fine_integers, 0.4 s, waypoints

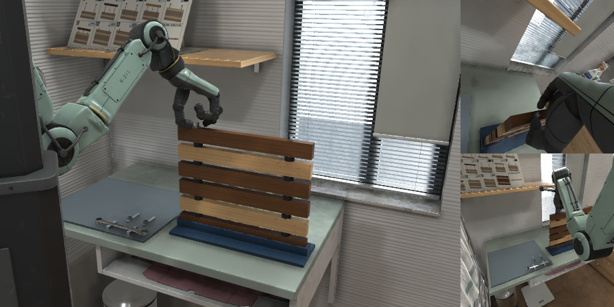R 333 -464 1039, 0 0 -100, 5 -100 0, 12, tips 22 34 129, 23 78 131, 8 52 87, -13 48 77. Base. Camera -745 -151 1342, 89 -33 -31, -34 -94 1
33315,-46352,103907,31370,822,27,1232,2201,3388,12913,2320,7816,13083,832,5244,8720,-1329,4836,7749,0,0,0

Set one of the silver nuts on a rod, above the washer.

33344,-45066,107333,31384,744,-26,1185,2206,3442,12918,2317,7868,13081,832,5274,8879,-1330,4857,7917,0,10,4
